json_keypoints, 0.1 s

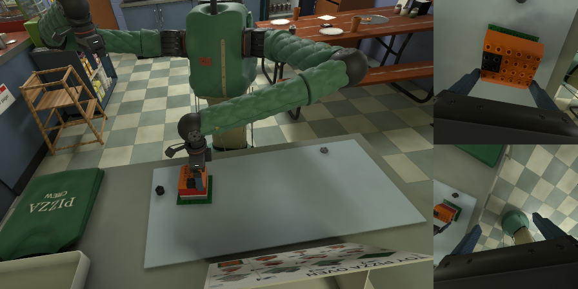R 576 -324 386, 0 0 -100, -52 -85 0, 110. L 778 70 93, 0 0 -100, -98 -20 0, 105. Base. Camera 1290 279 715, -72 -20 -66, -20 98 -8
{"right": {"points": [576.2, -324.3, 505.6, 610.4, -268.4, 385.9, 542.4, -379.2, 385.3]}, "left": {"points": [777.6, 69.7, 213.4, 716.9, 57.7, 93.1, 839.2, 82.0, 93.6]}, "base": [0.0, 0.0, 0.000]}

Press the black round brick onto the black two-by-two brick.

{"right": {"points": [576.5, -324.3, 505.1, 610.7, -268.6, 385.3, 542.7, -379.4, 384.9]}, "left": {"points": [778.1, 68.3, 227.7, 717.1, 57.2, 107.6, 839.7, 79.9, 107.9]}}
